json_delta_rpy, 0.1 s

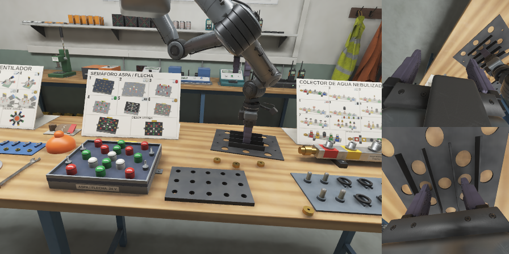R 386 -285 31, 0 0 -100, -51 -86 0, 60. L 461 -51 271, 0 0 -100, 0 -100 0, 94. Base. Camera -104 -979 399, 30 88 -38, 95 -30 4

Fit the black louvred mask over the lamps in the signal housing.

{"right": {"grip": 0.22}}
